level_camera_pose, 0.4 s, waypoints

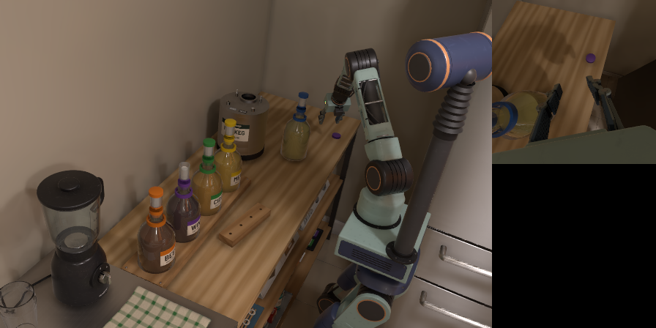R 461 1050 1929, 3 83 55, 99 -9 10, 60. Base. Camera 1219, 5 56 82, 100 -9 0
R615762732503583555599491510060 B500500500

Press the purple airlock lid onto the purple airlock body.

R634783763503575567600500495060
